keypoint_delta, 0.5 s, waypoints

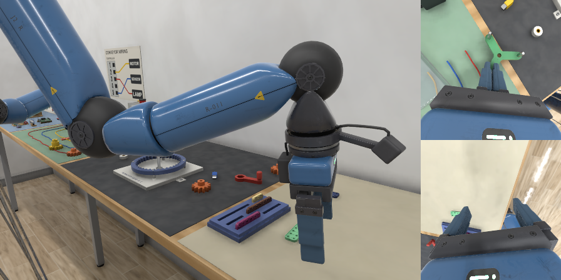R 145 246 395, 11 99 4, -43 8 -90, 94. L -480 301 1218, 56 83 2, 4 0 -100, 6. Base. Camera 360, -1 26 96, 100 4 0

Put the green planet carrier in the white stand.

R500500500 L563450439499501506500501493 B500500500
